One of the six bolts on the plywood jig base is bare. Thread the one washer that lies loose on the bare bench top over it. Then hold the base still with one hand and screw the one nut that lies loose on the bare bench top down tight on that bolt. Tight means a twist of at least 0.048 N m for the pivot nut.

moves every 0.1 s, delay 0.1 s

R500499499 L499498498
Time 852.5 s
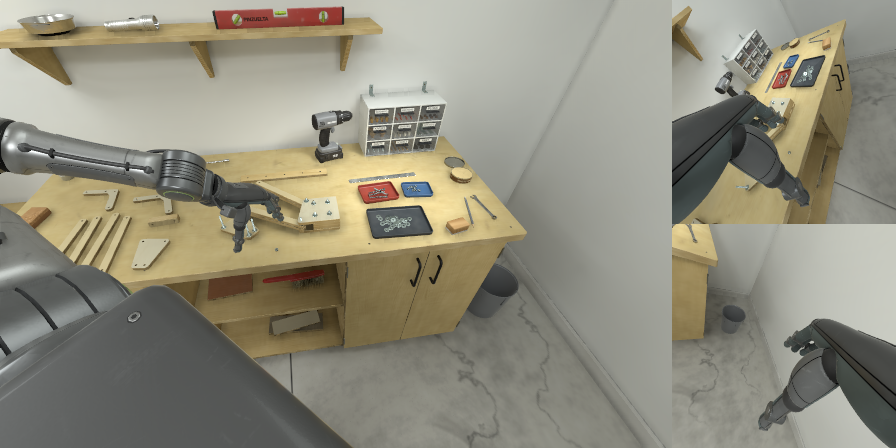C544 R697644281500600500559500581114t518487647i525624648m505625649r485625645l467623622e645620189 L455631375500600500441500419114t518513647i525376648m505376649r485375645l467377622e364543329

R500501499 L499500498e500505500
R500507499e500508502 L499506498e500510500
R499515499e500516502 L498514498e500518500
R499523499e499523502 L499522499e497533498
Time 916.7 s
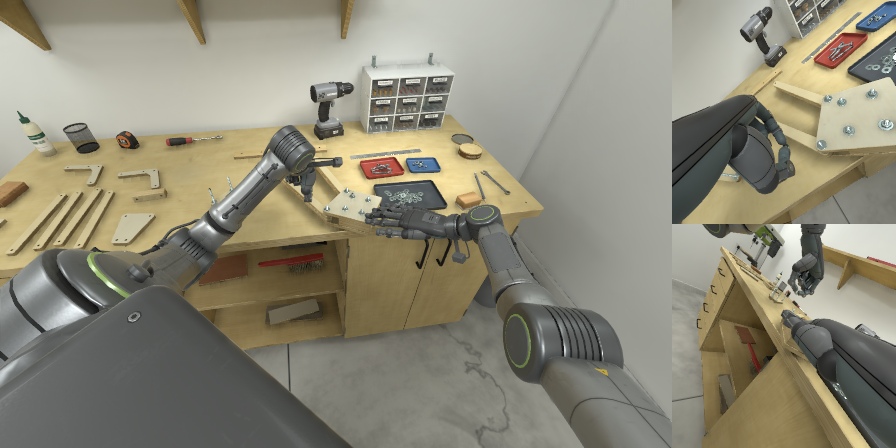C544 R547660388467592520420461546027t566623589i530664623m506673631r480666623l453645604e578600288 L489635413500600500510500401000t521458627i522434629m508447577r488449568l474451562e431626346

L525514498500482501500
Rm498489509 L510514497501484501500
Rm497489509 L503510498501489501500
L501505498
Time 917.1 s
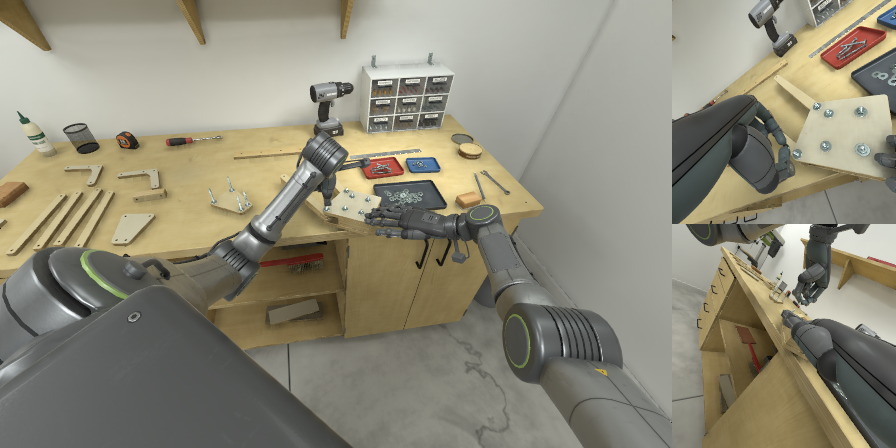C544 R547660388467592520420462546027t566623589i530664623m505673631r480666623l453645604e577600288 L495639413500600500528500404000t521458627i522434629m508447577r488449568l474451562e444632343

Rm498490508 L500502499500498500500
Rm499491507 L500500499
Rm500491507
Rm501492506
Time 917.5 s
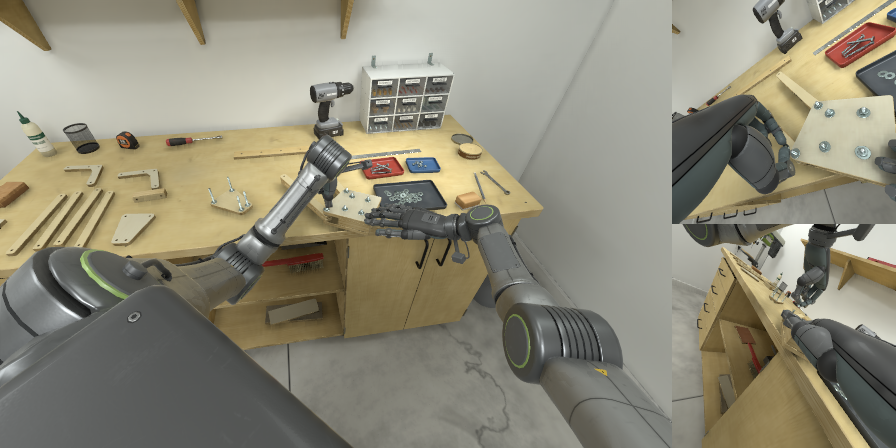C544 R547660388467592520420461546027t566623589i530664623m505673631r480666623l453645604e577600288 L495640413500600500531500405000t521458627i522434629m508447577r488449568l474451562e447633342

Rm501492506
Rm501492506
Rm501491507
Rm501489508 Lt500497499i501504498
hold
Rm500489509
Rm499490508
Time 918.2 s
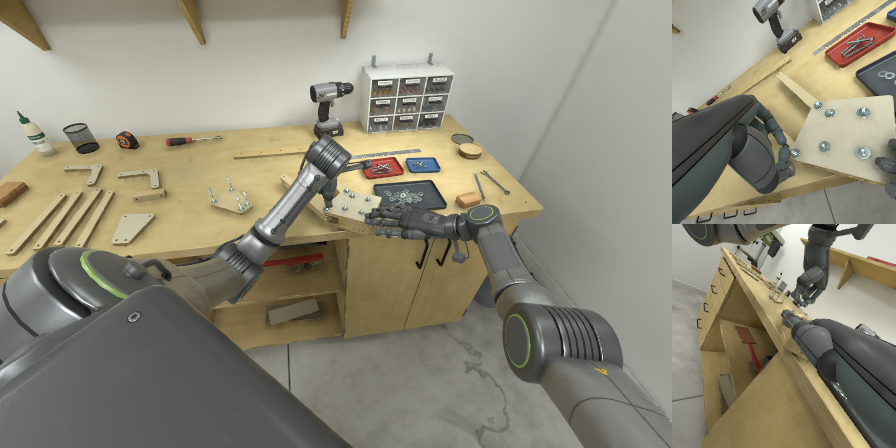C544 R547660388467592520420462546027t566623589i530664623m506672630r480666623l453645604e577600288 L495640413500600500531500405000t521458628i522434629m508447577r488449568l474451562e446633342

L500499499
Rm499489509
hold
L500502499
Rm499490508 L500506498
Rm499490507 L500508498
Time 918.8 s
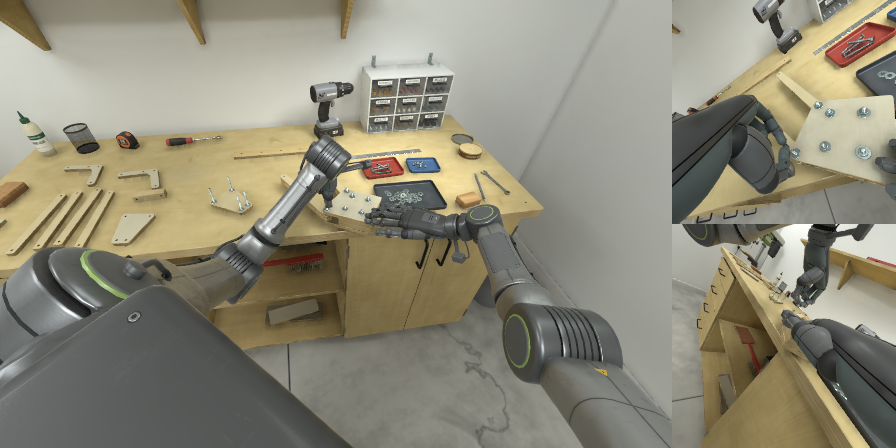C544 R547660388467592520420461546027t566623589i530664623m505672631r480666623l453645604e577600289 L495640413500600500531500405000t521458628i522434629m508447577r488449568l474451562e446633342

Rm499491507 L500508499
L500506499
Rm500490508 L500504499
L500502498
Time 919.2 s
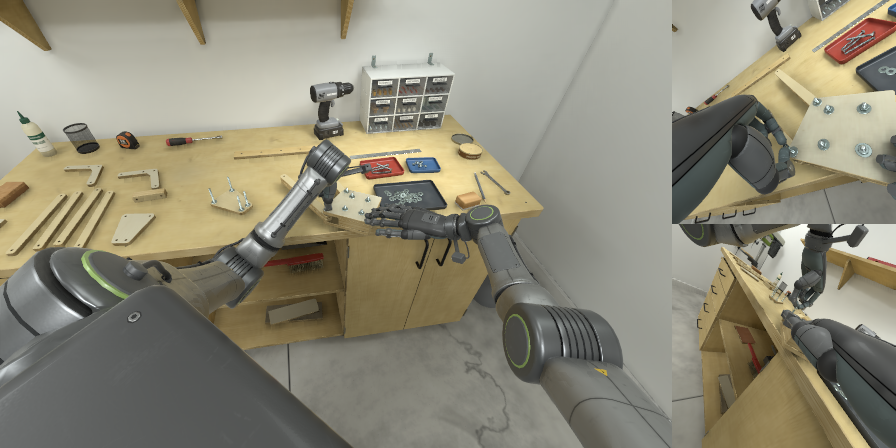C544 R547660388467592520420461546027t566623589i530664623m505673631r480666623l453645604e577600288 L495643413500600500531500405000t521458628i522434629m508447577r488449568l474451562e446634341

Rm501489508 L500501499
L501501499t500497499
Lt500498500i500502499m500501501r500501501l501500501
L501500499500505500500m500501502r500501502l501501502
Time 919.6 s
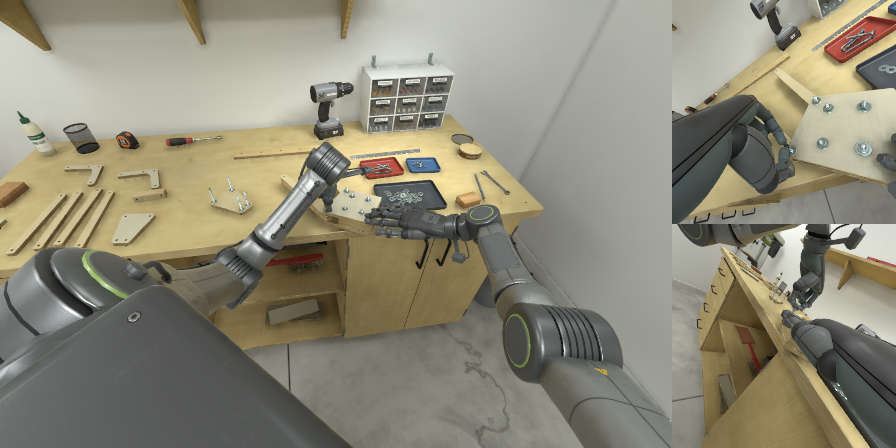C544 R547660388467592520420462546027t566623589i530664623m505672631r480666623l453645604e577600289 L495644413500600500531500405000t521458628i522435629m508447577r488449568l474451562e446635340

L501500499500511500500m500501503r500501502
L500500499500520500500t501497499l500500502
L500500500500527500500
Rm500490508 L500500500500531500500t501497499i501503498
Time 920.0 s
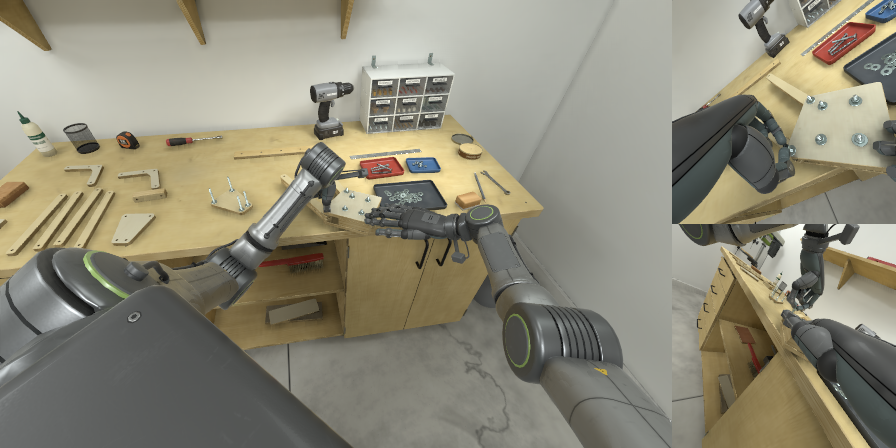C544 R547660388467592520420462546027t566623589i530664623m505672631r480666623l453645604e577600289 L495644413500600500516500401000t521458628i522434629m508448580r488450571l474452564e443634340

L500500501500533500500t500496499i501504498m500499499r500500499l501500499
Rm500490508 L501499501500534499500m500499498r500499498
Rm500489508 L501500500500534499500l501499498
L501500500500534499500m500500498
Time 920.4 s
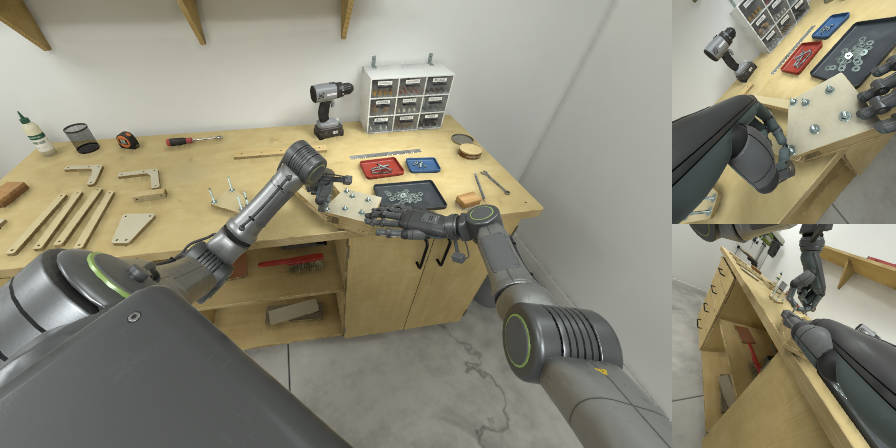C544 R547660388467592520420462546027t566623589i530664623m505672631r480666623l453645604e578600289 L495644414499600500477500403000t521458628i522434629m508447578r488450569l474452563e430630342

L501500500500534499500
L501500500500534499500
Rm501490508 L501500500500534499500
Rm501491507 L501500499500533499500
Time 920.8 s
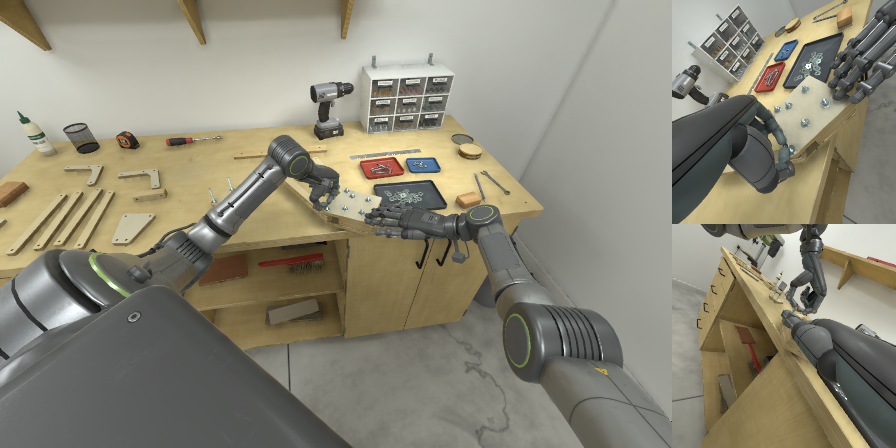C544 R547660388467592520420462546027t566623589i530664623m505672631r480666623l453645604e578600289 L496644414499600500440500420000t521458628i522434629m508447577r488450569l475451562e420624344

L501500499500533499500
Rm501491507 L502500499500534499500
Rm500492507 L502500499500534500500
L502500499500534500500
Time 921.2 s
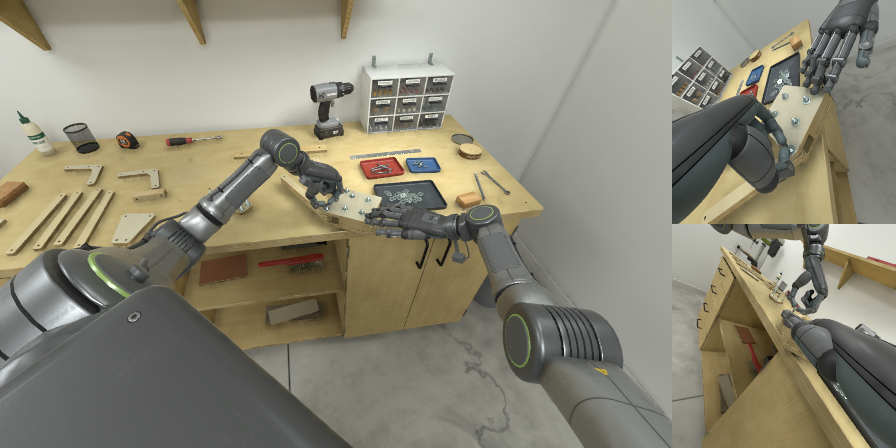C544 R547660388467592520420462546027t566623589i530664623m505672631r480666623l453645604e578600289 L496644414500600500413500450000t521458628i522434629m508447577r488450569l475451562e417619347

L501500499500534500500
Rm500490508 L501500498500534499500
Rm500489508 L501500498500534499500
Rm499489508 L501500498500534500500
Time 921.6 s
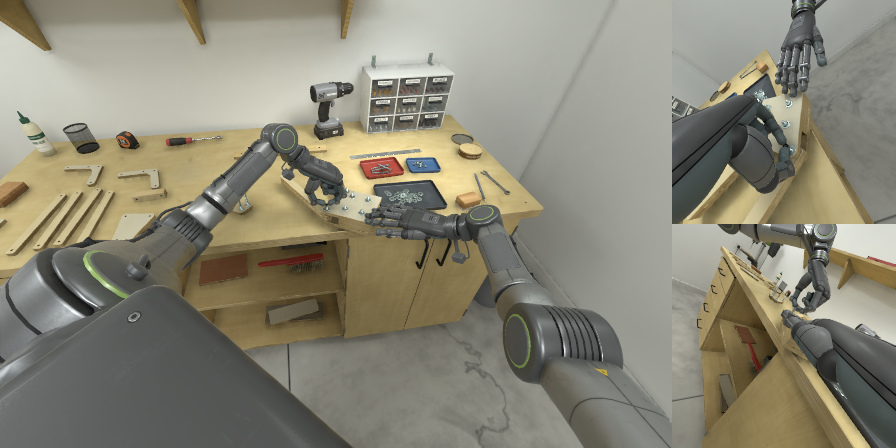C544 R547660388467592520420462546027t566623589i530664623m505673630r480666623l453645604e578600288 L496644414500600500401500488000t521458628i522434629m508447577r488450569l475451562e420615351

Rm499489509 L502500498500534500500
L502500498500534500500
Rm499489508 L501500498500534500500
Rm499490508 L501500497500534500500
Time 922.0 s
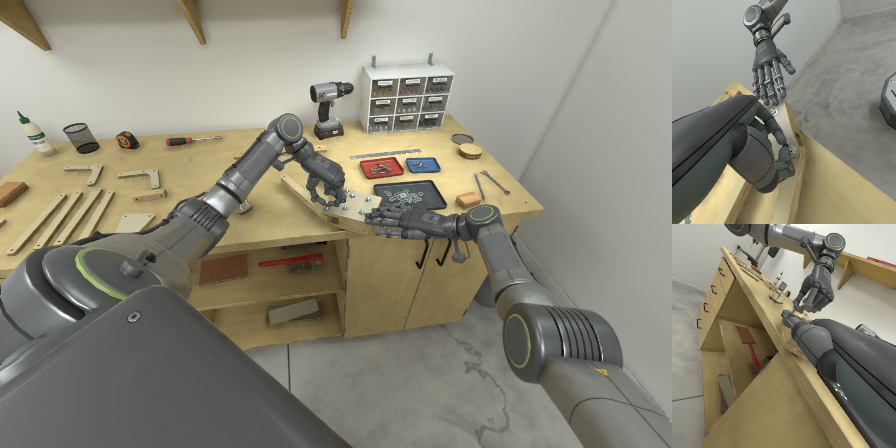C544 R547660388467592520420461546027t566623589i530664623m505672631r480666623l453645604e578600289 L497644414500600501404500528000t521458628i522434629m508447577r488450569l475451562e429612356

L501500497500533501500
Rm500489508 L501500497499529501500
Rm500490508 L501500498499524501500
L500500498500516500500
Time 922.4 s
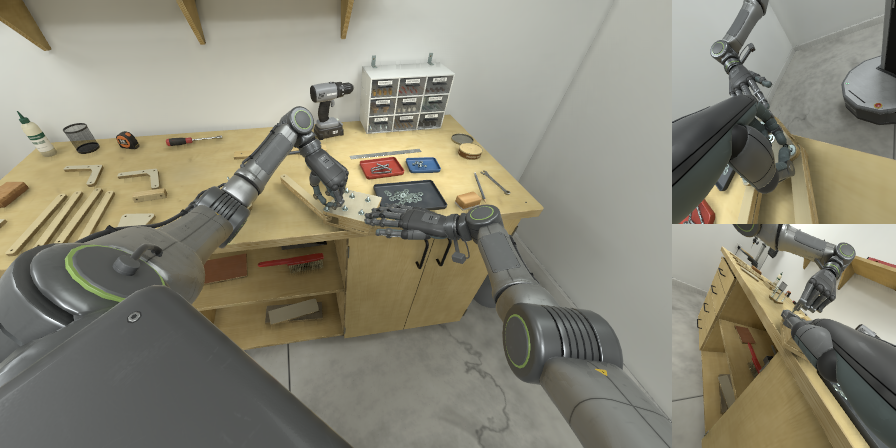C544 R547660388467592520420461546027t566623589i530664623m505672631r480666623l453645604e577600288 L497644413500600500421500562000t521458628i522434629m508447577r488450569l475451562e440609361

Rm500489508
Rm500489508
hold
hold
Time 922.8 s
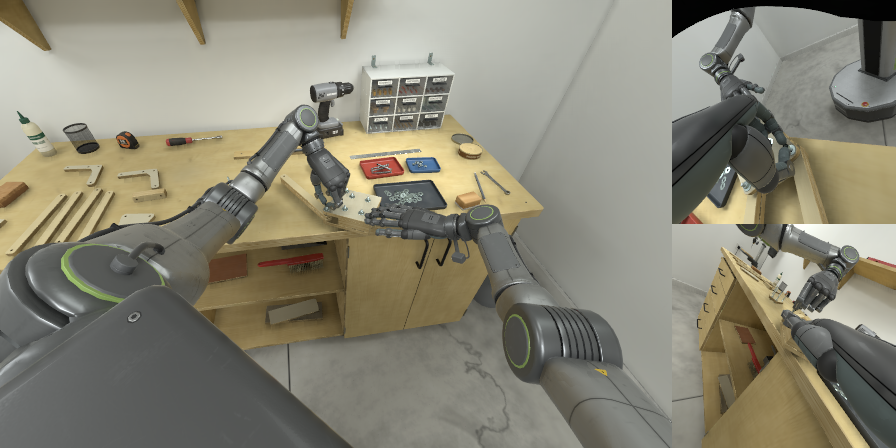C544 R547660388467592520420461546027t566623589i530664623m505672631r480666623l453645604e577600288 L497644413501600500428500570000t521458628i522434629m508447577r488450569l475451562e444607363

Lt500498499i500502499
Lt500499500i500501500
Rm499489508 Lt500501500i500499500
hold
Lt500502500i500498500
Rm499490508 Lt500502500i500498500
Lt500504500i499495500
Lt500506500i499492500m500501505r500501502l500501502
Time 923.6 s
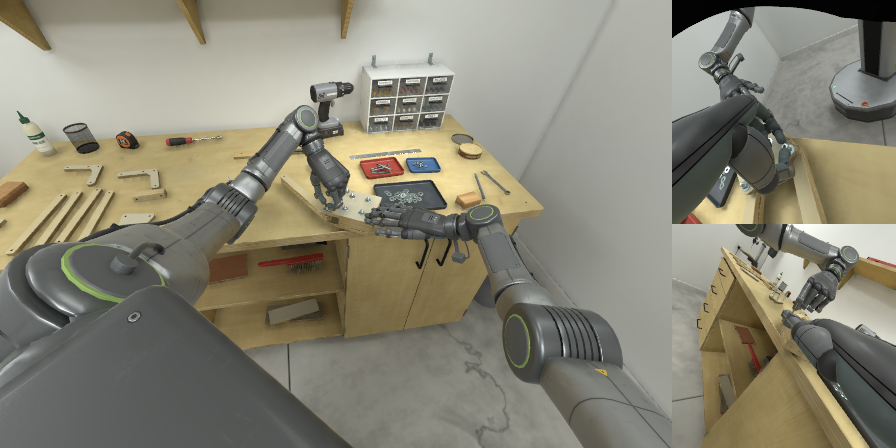C544 R547660388467592520420461546027t566623589i530664623m505672631r480666623l453645604e577600288 L497645413500600500428500570002t521459628i522432629m508447577r488450569l475451562e444607363

Lt500504500m500500507
Rm500490508 Lm500501508r500503505l501503504
Lm500500506r500503505l501502504
Rm500489508 Lm500500504
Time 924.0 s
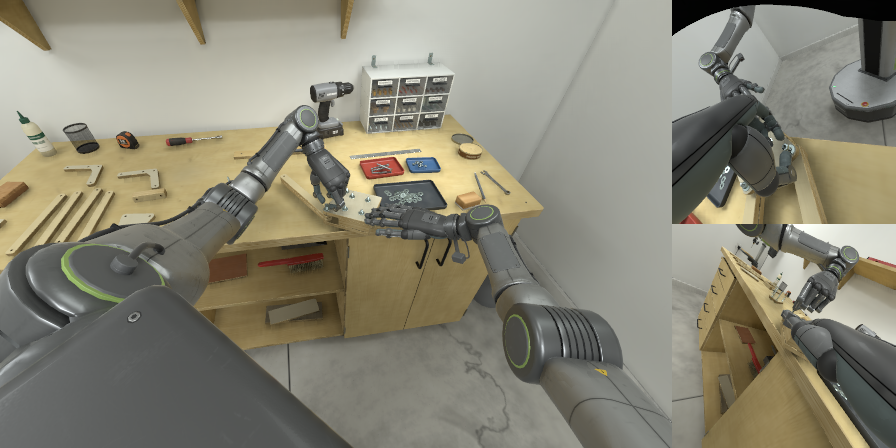C544 R547660388467592520420461546027t566623589i530664623m505672631r480666623l453645604e577600288 L497645413500600500428500569010t520464628i521424629m508448584r488451572l474453565e444607363

L501497498r500500503l500500502
L501495498500498500500m500500502r500500502l500500502
L500491499500494500500r500500502
Rm499490508 L500487499500488500500r500499502l501500502
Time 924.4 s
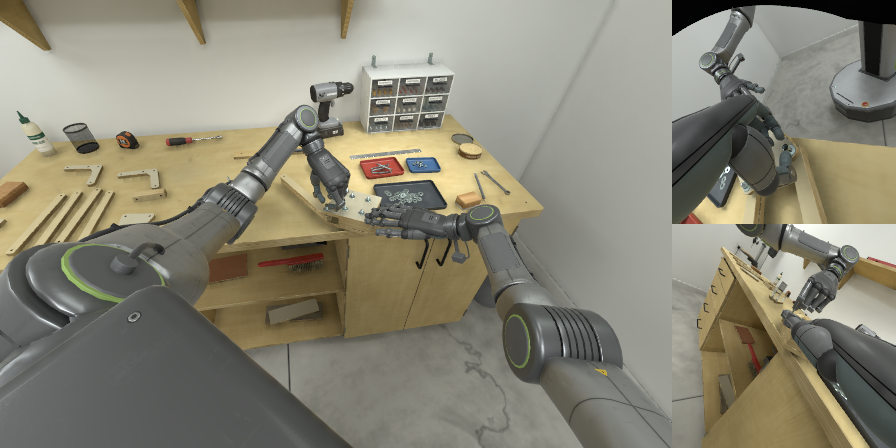C544 R547660388467592520420461546027t566623589i530664623m505672631r480666623l453645604e577600288 L497644413500600500428500569011t520464628i521424629m508448588r488453576l474454569e444607363

Rm499491508 L499484499500483500500
Rm499491507 L499483499500481500500l500500501
Rm499490508 L499486499500483500500
Rm499489508 L500491499500489500500
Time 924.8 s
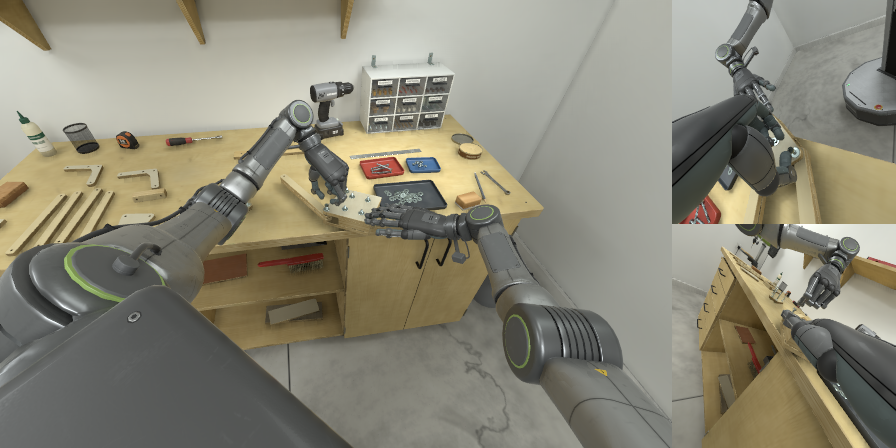C544 R547660388467592520420461546027t566623589i530664623m505673631r480666623l453645604e577600288 L497640413500600500417500556011t520464628i521424629m508448589r488452578l475454571e438607362

hold
Rm500489508
hold
hold
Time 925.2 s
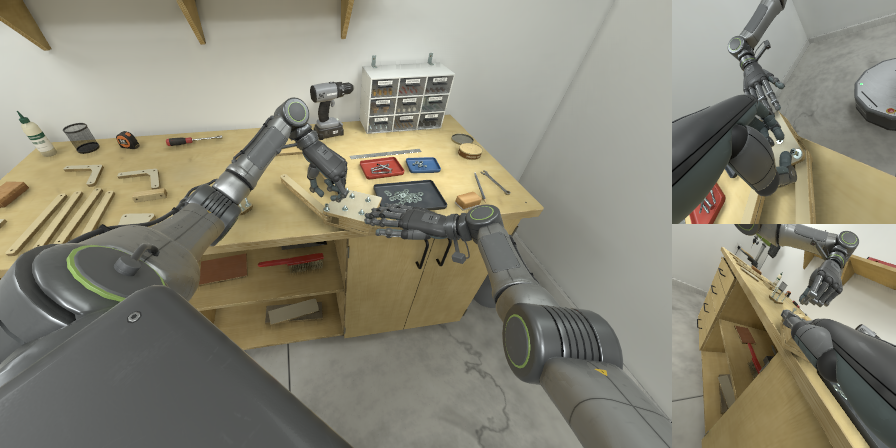C544 R547660388467592520420461546027t566623589i530664623m505672631r480666623l453645604e578600288 L497638413500600500412500547011t520464628i521424629m508448589r488452578l474454571e435607361

Li499499502
Lt501505506i499492510m499500509
Rm500490508 Lt500519518i499476519m498490534
Lt499537520i503462517m498459554
Lt499537512i505464507m499435547
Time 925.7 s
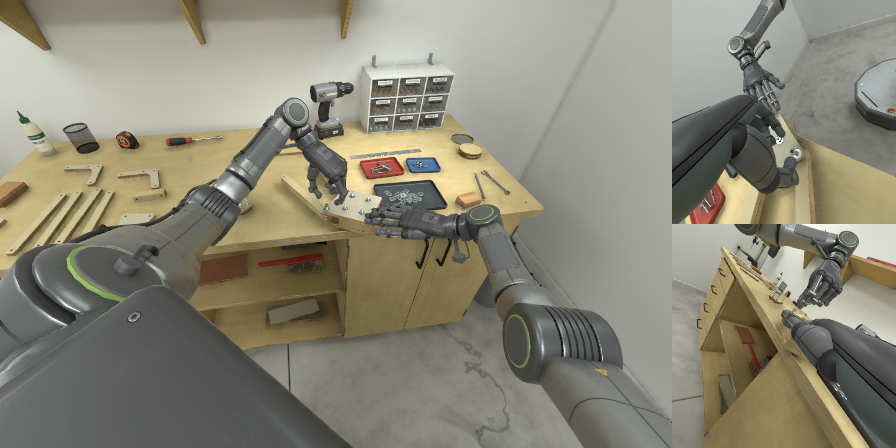C544 R547660388467592520420461546027t566623589i530664623m505672631r480666623l453645604e578600288 L497638413500600500412500547034t521477642i520405646m506445613r488452578l474454571e435607361

Lt498526501i507480499
Rm500489508 Lt498513497i506492498m502466504
Lm502486499
hold
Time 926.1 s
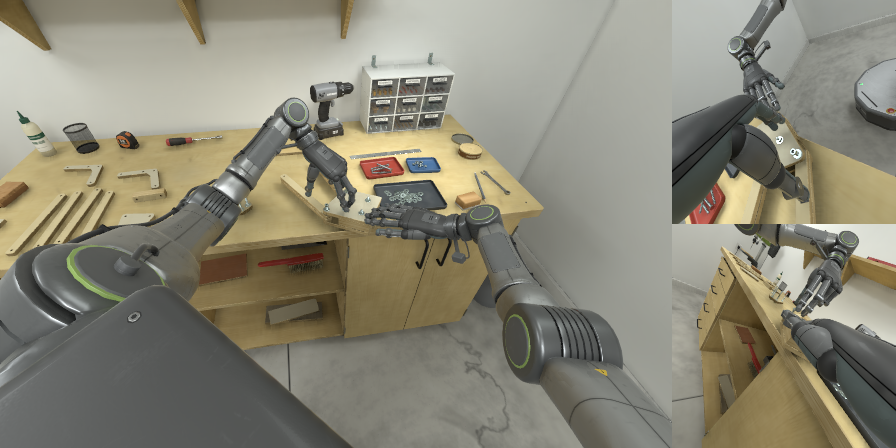C544 R547660388467592520420461546027t566623589i530664623m505672631r480666623l453645604e577600288 L497638413500600500412500547114t518511647i528376649m507378649r488452578l474454571e435607361

Rm499490508 L500498499500497500500t499494501i500504500m500505500
L500498499500492500500t500490501i500508500m500510500
L499498498500485500500t500488501i500510500m500512500
Rm499490508 L499498498500477500500t500489500i500509500m500511500
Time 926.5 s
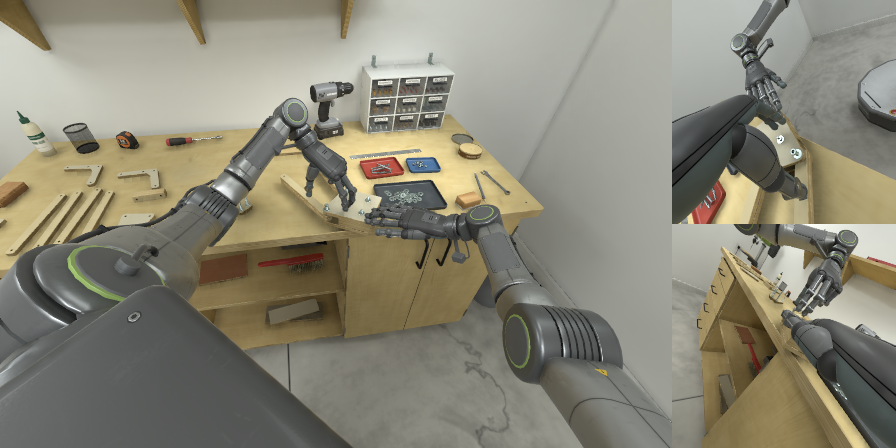C544 R547660388467592520420461546027t566623589i530664623m505672631r480666623l453645604e577600288 L497637413500600500409500542103t518504648i528383649m507384649r488452578l474454571e434607361

L498497498500471500500t500489500i500510500m500511500
L498497498500468499500t500489500i500510500m500511500
Rm499489508 L499497497501467499500t500489500i500511500m500511500
L499498497501467499500t500489500i500510500m500511500
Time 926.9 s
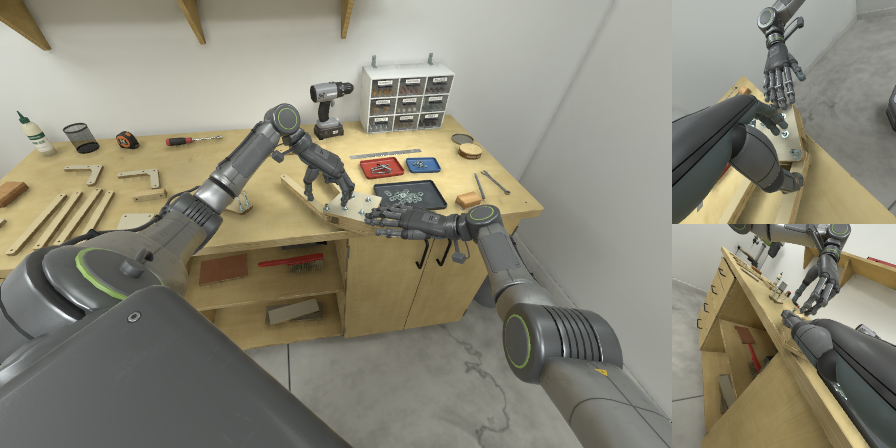C544 R547660388467592520420461546027t566623589i530664623m505672631r480666623l453645604e578600288 L496637413499600500400499510075t518490648i528396649m507398649r488452578l474454571e425609357

L500498497501467499500t500490500i500511500m500511500
Rm500490508 L499498498500466499500t500490500i500511500m500511500
L499498498500466499500t500491500i500511500m500511500
Rm501491508 L499498498500466500500t500491500i500511500m500511500
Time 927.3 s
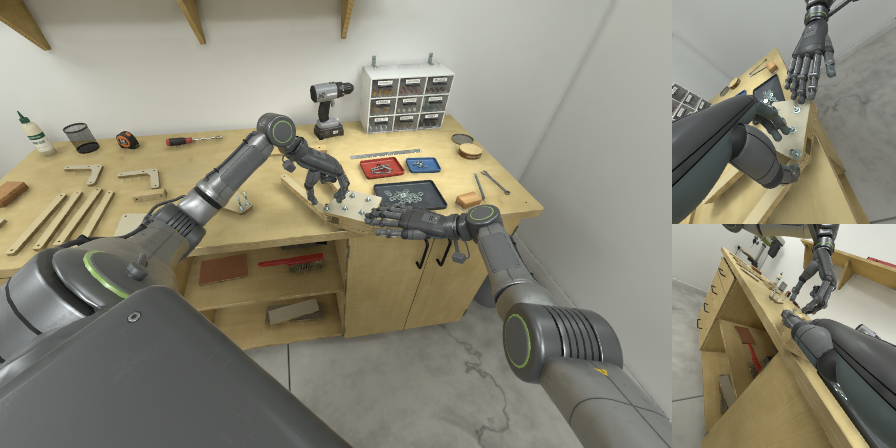C544 R547660388467592520420461546027t566623589i530664623m505672631r480666623l453645604e578600288 L496637413500600500405500469048t518477648i528410649m507413649r488452578l474454571e417612352

L500499498500467500500t500490500i500510500m500510500
Rm501489508 L501499498500467500500t500490500i500511500m500504500
Rm501490507 L500500498501467500500t500496500i500504500m500504500
L501500498501466500500t500496500i500504500
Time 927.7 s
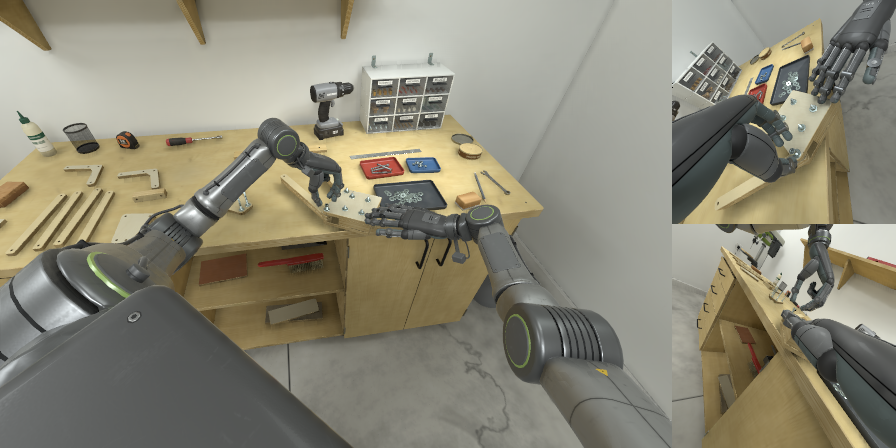C544 R547660388467592520420461546027t566623589i530664623m505672631r480666623l453645604e578600288 L496637412500600500425500434025t518466648i528423649m507423649r488452578l474454571e415616348

Rm500489508 L501500498501466500500t500498499i500501500m500501500
L501500498500466500500t500499500i500501500
Rm499490508 L501500499500466500500
L501500499500467500500t500496499i500502499m500502499r500500499l501499499
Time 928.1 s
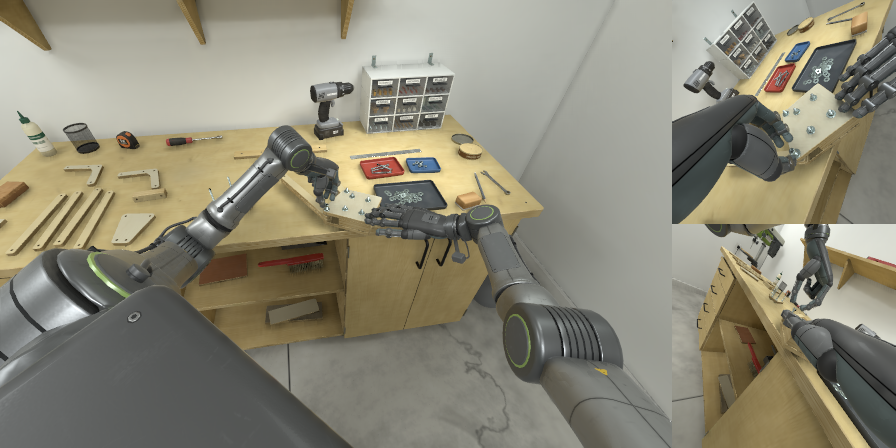C544 R547660388467592520420462546027t566623589i530664623m505672631r480666623l453645604e578600288 L496637412501600500457500410022t518464648i528425649m507424649r488452578l474454571e421622346

Rm499491507 L502501498500468501500t500498500i500501500m500501500r500500501l501500500
L501501498500470501500t500497499i500501500m500501500r500500499
L501501498500474501500t500495499i499502500m500502500r500500497l500500497
L501500498500479501500t500501500i500500501m500500501r499500500l500499500
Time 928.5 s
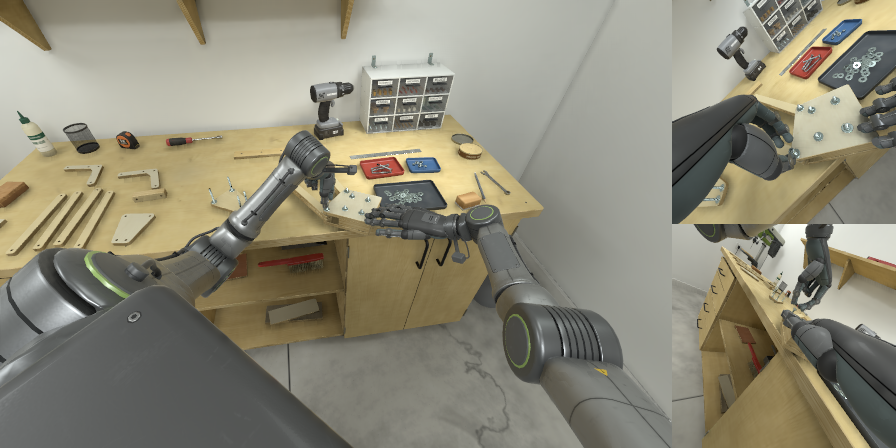C544 R547660388467592520420462546027t566623589i530664623m505673630r480666623l453645604e577600288 L496638412501600501494501400017t518461647i528426649m507426649r488452578l475454571e432628344

L501501498499484501500r500500501l500500501
L501503498499487501500i500499500m500499500r500500502
Rm500491508 L501503499500490501500
hold
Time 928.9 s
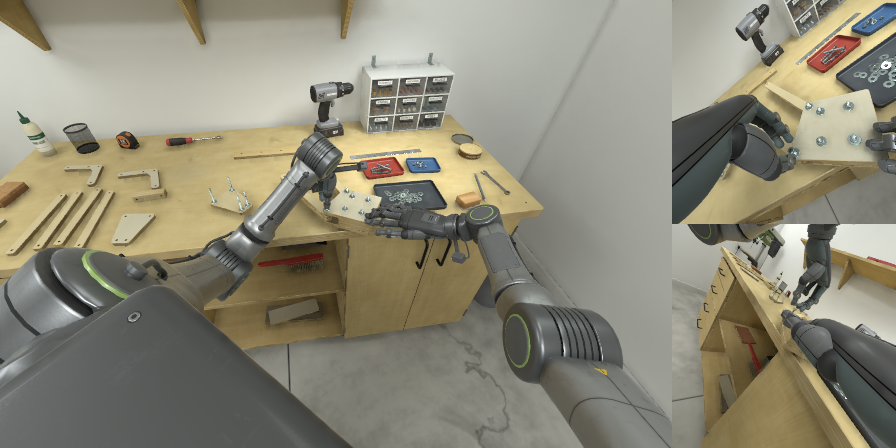C544 R547660388467592520420462546027t566623589i530664623m505673630r480666623l453645604e577600289 L496638412501600500514500401018t518462648i528426649m507426649r488452578l475454571e441631343

Rm500490508
Rm500490508
hold
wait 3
Rm500491507 L500501498500496500500
